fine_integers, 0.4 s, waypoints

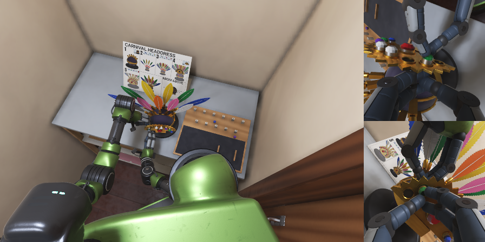R 500 -166 927, 87 -48 13, -34 -38 86, 0, tips 0 -7 144, 12 9 147, -12 3 144. L 550 -173 943, -20 -54 -82, 25 78 -58, 0, tips 0 1 139, 12 0 144, -12 1 144. Base. Camera 33 -152 2022, 39 -17 -91, -39 -92 0
49968,-16584,92690,15185,4169,12814,0,0,-742,14394,1152,889,14693,-1151,252,14419,54993,-17278,94250,-4532,-28533,9014,0,0,84,13870,1151,-7,14424,-1151,80,14394,0,0,0

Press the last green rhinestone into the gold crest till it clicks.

50117,-16709,92717,15190,4168,12813,0,0,-55,14097,1151,-17,14292,-1152,88,14348,54920,-17232,94178,-4533,-28523,8994,0,0,706,14168,1152,-284,14640,-1151,-271,14599,8,15,1
